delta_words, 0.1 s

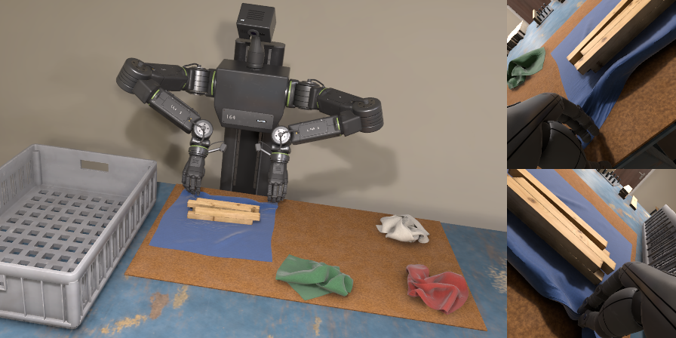R -107 787 1507, 0 100 0, -12 0 -99, 0, tips 13 36 104, 18 43 106, 4 41 106, -10 38 102, -23 40 91. L 141 792 1534, 1 100 10, 7 -10 99, 30, tips 12 -18 104, 18 -61 105, 3 -61 105, -10 -61 102, -23 -63 92. Base. Camera 807, 4 41 91, 99 -10 0

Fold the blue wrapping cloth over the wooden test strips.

R right 0t506537474i496476487m500488493r500500500l499501501 L up 6 away 1 tipaway 0 open 6t500503500i500497500m499497500r500497500l500497500 B500500500
